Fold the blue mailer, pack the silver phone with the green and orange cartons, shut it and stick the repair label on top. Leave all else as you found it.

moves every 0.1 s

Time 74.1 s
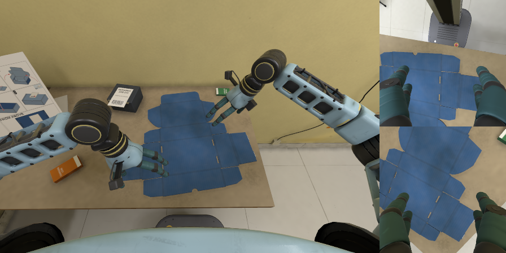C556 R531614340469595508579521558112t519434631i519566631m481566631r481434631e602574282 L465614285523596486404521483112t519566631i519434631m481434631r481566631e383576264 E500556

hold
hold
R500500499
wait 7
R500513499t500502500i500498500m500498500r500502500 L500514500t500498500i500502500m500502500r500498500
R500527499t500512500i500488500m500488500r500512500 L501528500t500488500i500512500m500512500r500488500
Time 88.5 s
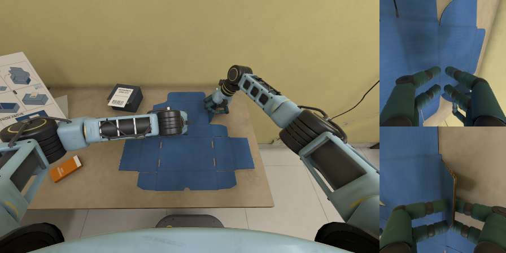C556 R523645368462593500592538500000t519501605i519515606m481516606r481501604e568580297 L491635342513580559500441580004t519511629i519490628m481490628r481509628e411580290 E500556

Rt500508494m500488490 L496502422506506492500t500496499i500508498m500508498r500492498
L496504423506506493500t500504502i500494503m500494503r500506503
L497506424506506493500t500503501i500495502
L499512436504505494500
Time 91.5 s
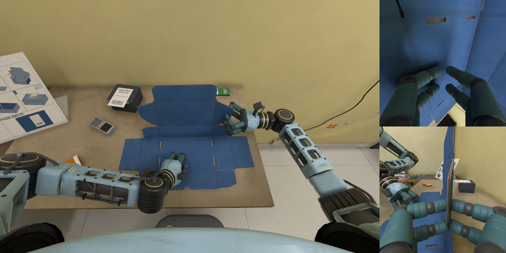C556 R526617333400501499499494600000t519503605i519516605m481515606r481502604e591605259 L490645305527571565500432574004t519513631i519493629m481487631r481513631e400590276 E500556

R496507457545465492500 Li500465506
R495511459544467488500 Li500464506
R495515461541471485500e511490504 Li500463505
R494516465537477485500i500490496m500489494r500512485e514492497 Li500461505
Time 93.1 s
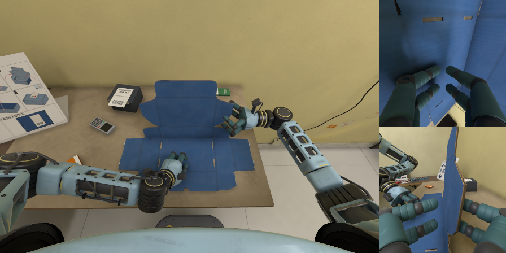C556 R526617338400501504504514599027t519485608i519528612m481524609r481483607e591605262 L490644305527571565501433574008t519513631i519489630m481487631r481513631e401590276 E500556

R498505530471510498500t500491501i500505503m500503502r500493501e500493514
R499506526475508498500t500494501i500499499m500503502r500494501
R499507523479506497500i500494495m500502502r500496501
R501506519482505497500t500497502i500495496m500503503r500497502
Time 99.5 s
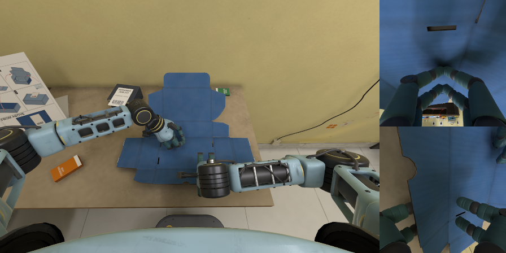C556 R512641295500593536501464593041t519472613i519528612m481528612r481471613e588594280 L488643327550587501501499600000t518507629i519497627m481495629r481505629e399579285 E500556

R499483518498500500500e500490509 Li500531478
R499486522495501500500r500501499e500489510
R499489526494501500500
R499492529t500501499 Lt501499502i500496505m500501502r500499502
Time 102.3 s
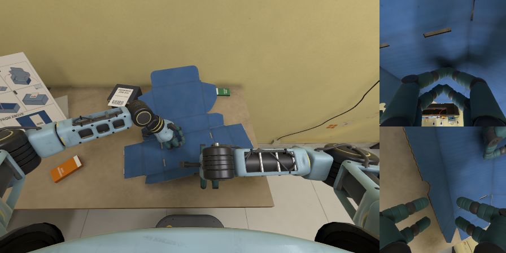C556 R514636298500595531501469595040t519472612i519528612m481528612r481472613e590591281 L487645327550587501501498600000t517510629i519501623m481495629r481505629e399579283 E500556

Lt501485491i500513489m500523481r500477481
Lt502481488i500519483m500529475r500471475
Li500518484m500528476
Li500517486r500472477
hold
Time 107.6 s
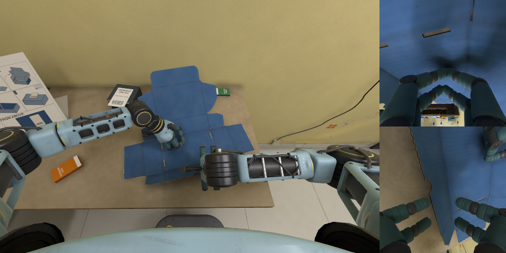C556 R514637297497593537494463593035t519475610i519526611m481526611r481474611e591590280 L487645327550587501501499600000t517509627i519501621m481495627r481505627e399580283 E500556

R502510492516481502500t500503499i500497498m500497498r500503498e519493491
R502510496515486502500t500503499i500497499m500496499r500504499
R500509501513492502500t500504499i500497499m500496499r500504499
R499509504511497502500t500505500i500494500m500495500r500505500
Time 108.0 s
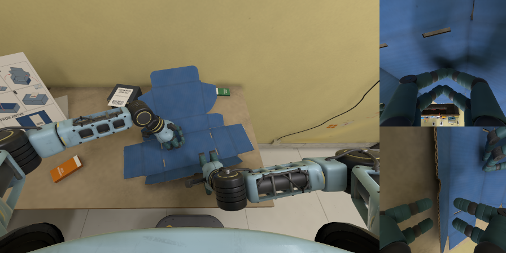C556 R514640297488585551481448583028t519479609i519523609m481522609r481477609e596589277 L487645327550587501501499600000t517509627i519501621m481495627r481505627e399579283 E500556

R498508505510499502500t500505500m500495500r500505500
R499507505509500502500t500505500i500495500m500495500r500505500
R498506505508500502500t500505500i500495500m500495500r500505500
R499505505507500502500t500505500i500495500m500495500r500505500
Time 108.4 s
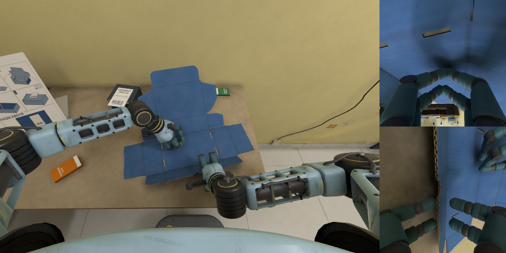C556 R514642299486579559482439577016t519485609i519517609m481517609r481483609e596590276 L487645327550587501501499600000t517509627i519501621m481495627r481505627e399579283 E500556

R498504505506500502500t500505500i500495500m500495500r500505500 L499504497
Rt500505500i500495500m500495500r500505500 L500499496
Rt500499500i500495500m500495500r500505500 L500494495t501484492i500514489m500525481r500475481
Rt500498500i500495500m500495500r500505500 L500489495t501489496i500507495m500518488r500482488
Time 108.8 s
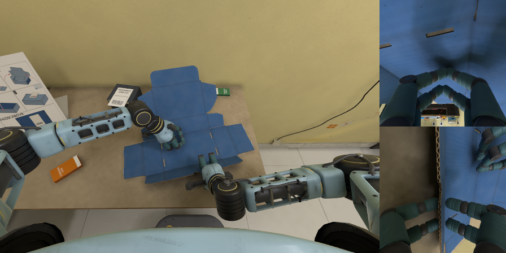C556 R513643300485577562483436575007t519488609i519511609m481511609r481489609e597591275 L487644326550587500501499600000t517509628i519501621m481495627r481505627e399579283 E500556

Ri500495500m500495500r500505500 L501485496t501514505i500476508m500484504r500516504
R498499496500502500500i500495500m500495500r500505500 L502488497500500499500t501512504i500480507m500488503r500512503
R496500493500504500500i500495500m500495500r500503500 L504493499i500483506
R493500490500507500500t500504497i500496496m500496496r500505496 L505497501500500498500t500493496i500508496m500510494r500490494e502498503
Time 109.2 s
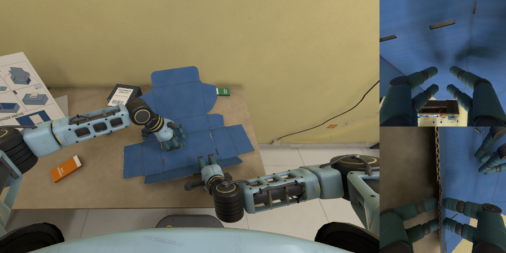C556 R513643299487577563485436575004t519487609i519507610m481507610r481491611e596592275 L488641326550586500501500600020t518520632i519483627m481484629r481515629e398578283 E500556

R491500488500508500500t500508494i500490490m500490491r500511490 L505499501500499497500t500479489i500527485m500528483r500472483
R489500487500509500500t500512491i500485484m500485484r500517483 L505500501500499497500t500475486i500533480m500534477r500467477
R489500486500509499500i500485484m500484484r500517482 L505500501500499497500t500483491i500523486m500524484r500476484
R489500486500509500500i500486487r500517484 L505500501t500492497i500511496m500516491r500484491
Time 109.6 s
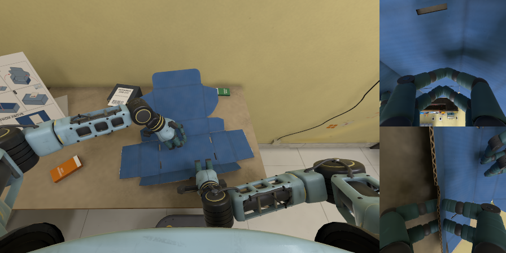C556 R510643295493577564492436576000t519491606i519504606m481506607r481493608e589597274 L490641326553585500500500600000t518508626i519499621m481495625r481505624e399578284 E500556

R489500487500509500500i500487488m500485486r500516485 L505500501500500498500t500498500i500502500m500507496r500492496
R490500488500508500500 L505500501500500498500t500504502i500493504m500499501r500501501
R492499490500507500500t500506496i500490492m500488490r500513489 L506500501500500497500t500509504i500485506m500490504r500510504
R495499493t500502499i500496498m500496497r500505497 L504506501m500491504r500510504
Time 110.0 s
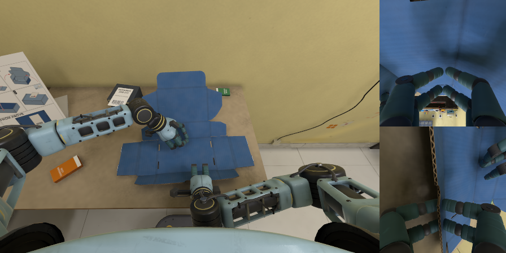C556 R506643291499577564499436577000t519491606i519504607m481506607r481493608e582602273 L492641327555583500500500600007t518514630i519490626m481490627r481510627e400579284 E500556

Rt500499500i500501500m500501500r500499500 L502512500t501496498i500504498m500507497r500494497
R499500498500501500500t500497500i500503500m500503500r500497500 L501516499t501482491i500524487m500525486r500475486
Rt500495499i500505499m500505499r500495499 L500516499t501477487i500531480m500532478r500468478
Rt500484503i500520501m500519500r500482500 L500511499t500485491i500522486m500524483r500476483
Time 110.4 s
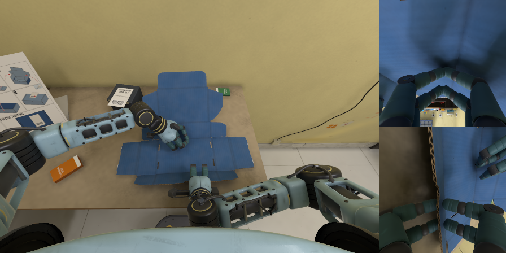C556 R506643291500577564500436577006t519486606i519508607m481510608r481488609e580603273 L492645327556583500500500600000t518507626i519497623m481495625r481505625e401581284 E500556

Rt500478508i500522505m500520504r500477503 Lt500492496i500513493m500517489r500483489
Rt500484506i500517504m500516504r500482503 Lt500499500i500505498m500508495r500492495
Rt500495502i500508503r500493502 L500507499t501505504i500496503m500499501r500501501
Rt500500499m500503502 Lt501498499i500507496m500510493r500490493
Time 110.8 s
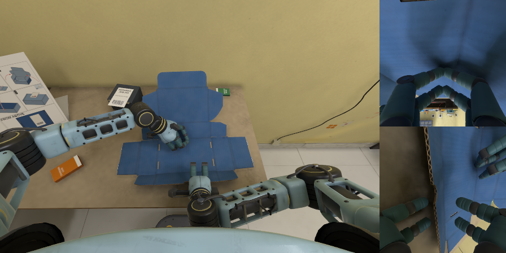C556 R506643291500577564500436577039t519472612i519527611m481527611r481473612e580603274 L492645328556583501500499600000t518507626i519495624m481494626r481506626e401581284 E500556

Ri500501501m500501501r500499501 Lt501490494i500519486m500522483r500478483
Lt501489493i500521485m500523482r500476482
Lt501488495i500520487m500523484r500477484
Lt501488495i500520488m500524485r500476485
Li500521488
Lt501487494m500525484r500475484
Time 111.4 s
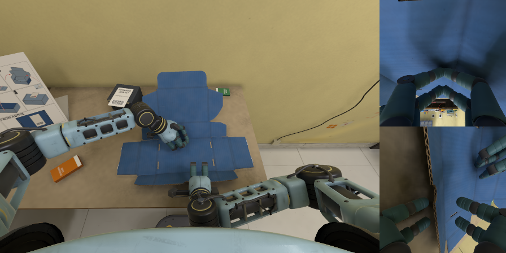C556 R506643291500577564500436577039t519472612i519528612m481528612r481472612e580603274 L492645328556583501500499600000t518506625i519497624m481495626r481505626e401581284 E500556

Li500522487m500526483
Lt501486494r500474483
R499494506495498500500e502494507 Li500522486
R498486513489495499500e505488513 Lm500527482r500473482
R497481519483495499500
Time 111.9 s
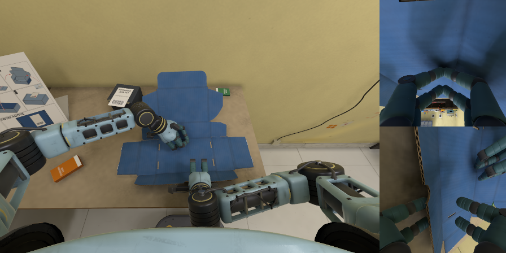C556 R506641293499581559498441581039t519472612i519528612m481528612r481472612e581602275 L492645328556583501500499600000t518506625i519496624m481495627r481505627e401581284 E500556

R498482520480496499500 Li500523485
R499485521480498499500 Lt501485493i500524486m500528481r500472481
R499488523481499500500
R499491526484500500500t500500501
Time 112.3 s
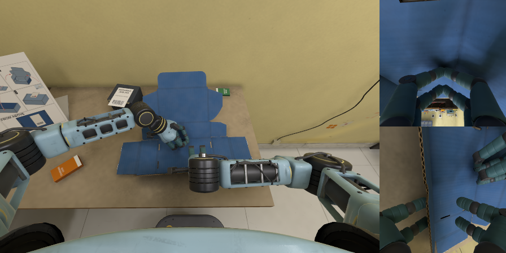C556 R505636300498592539495461592040t519472612i519528612m481528612r481471613e581598279 L492645328556583501500499600000t518506626i519497625m481495628r481505627e401581285 E500556

R498494528488501500500 Lt501509505i500489506m500494504r500507504
R499498529495500500500r500501499 Lt501505505i500493506m500495504r500505504
R499502529501500500500t500501499
R499505528504500500500 Lt501503504
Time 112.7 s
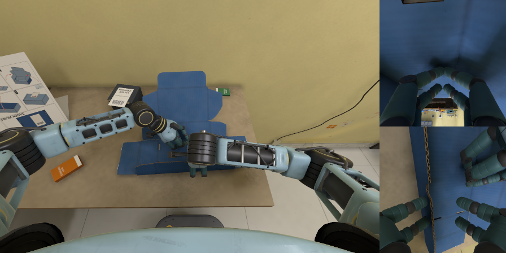C556 R505636309498594533495467594041t519471613i519528612m481528612r481471613e581596282 L492644328556583501500499600000t518507628i519495627m481491631r481509631e401581285 E500556

R499509526 Lt501498499i500505499m500513494r500487494
R499511522 Lt501489495i500517491m500525486r500475486
R500512519t500502498r500501499 Lt501488494i500519490m500524485r500476485
R500510514e500497503 Lt501491496i500515493m500518489r500482489
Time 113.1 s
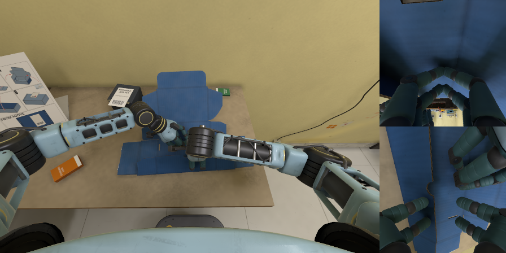C556 R504639315498594534495466594040t519472612i519528612m481528612r481472612e580596283 L492644328556583501500499600000t518507628i519496627m481495629r481505629e401581285 E500556

Rr500499500 Lt501492497i500513494m500517491r500484491
R501501502 Li500512494m500516491
R501495496502501500500r500499501 Li500511495r500485492
R502491487 Lt501493497m500515491
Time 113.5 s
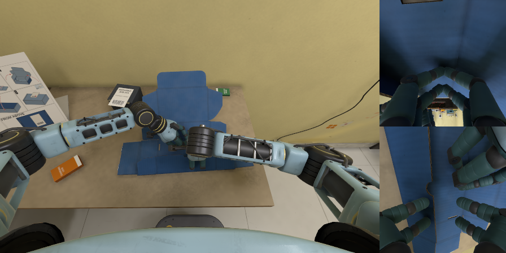C556 R504638315498594535495465593039t519473611i519528612m481528612r481472612e580595284 L492644328556583501500499600000t518507628i519497627m481495630r481505629e401581285 E500556

R502489478t500499500 Lm500515492
R502491473498500500500t500499501 Lt501493498i500510495
R502495472495500500500 Li500511495
R502499474495500499500 Lt501492497m500516491r500484491
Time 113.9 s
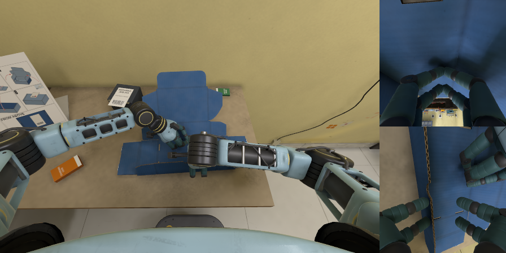C556 R505635306497594533495467594039t519472612i519528612m481528612r481472612e581596282 L492644328556583501500499600000t518507628i519496627m481495630r481505629e401581285 E500556

R502503477496501499500t500499501
R506503480t500499501 Lm500515492r500485492
R511501482 Lt501493498
R512500486
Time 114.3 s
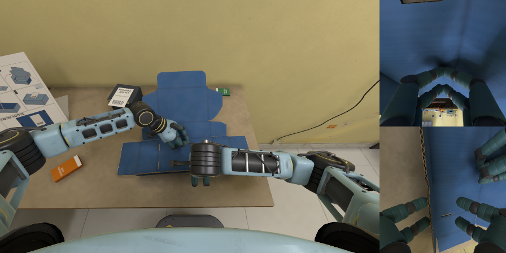C556 R507636299498595531496469595040t519471613i519528612m481528612r481472613e582598280 L492644328556583501500499600000t518507628i519496627m481494630r481505629e401581285 E500556

Li500511495
R504500497 Li500510495m500514492r500486492
Lt501494498i500510496r500486493
Lm500514493r500487493
Li500509496m500513493
R502498500499498500500t500491508i500512511m500511511r500489510
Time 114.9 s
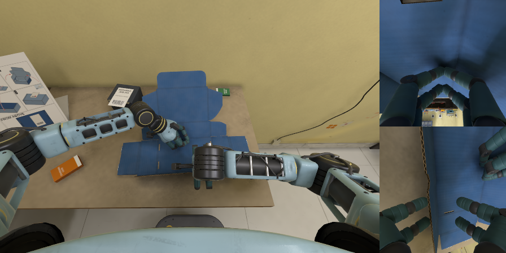C556 R508636298498595531496469595041t519471613i519528612m481528613r481471613e584598279 L492644328556583501500499600000t518507628i519496627m481494630r481505629e401581285 E500556

R506493500494493498500t500483517i500516518m500516518r500484518
R511487500490487497500t500483516r500486516
R514482500487484496500t500490510i500508510m500509510e511483511
R517482499487480496500i500506504m500506504r500495504e517474514
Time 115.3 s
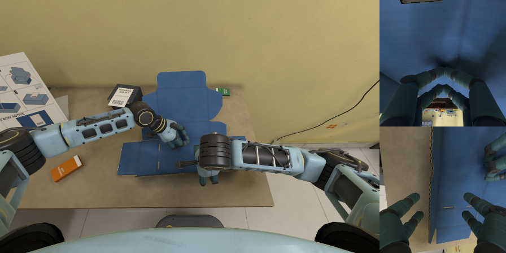C556 R511631297498598520481480596075t519453631i519544630m481544630r481456630e586595280 L492644328556583501500499600000t518507628i519496627m481494630r481505629e401581285 E500556

R523486498489473497500t500500501e528469508 Lm500514493
R530490497492466499500e541469496 Li500510496
R535494496494461502500e546470484
R536495495495459503500
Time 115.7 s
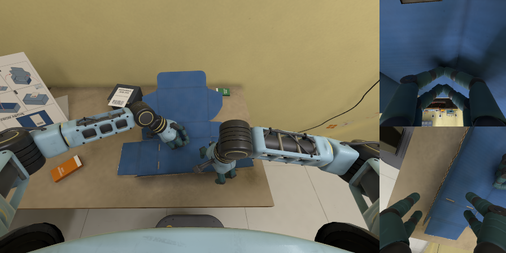C556 R521628296493599510446488583078t519453631i519547631m481547631r481453631e597585280 L492644328556583501500499600000t518507628i519496627m481494630r481505629e401581284 E500556

R536495495496459503500
R536496495496458503500
R536497494496459503500
R535498492496458503500
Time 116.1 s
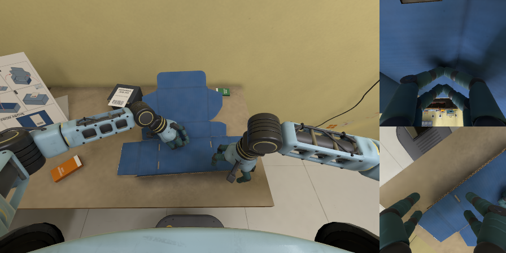C556 R532627294487599501414488550078t519453631i519547631m481547631r481453631e611576271 L492644328556583501500499600000t518507628i519496627m481494630r481505629e401581284 E500556

R534500489496459502500
R534502486496459502500
R534505483496463502500
R533513482497468502500
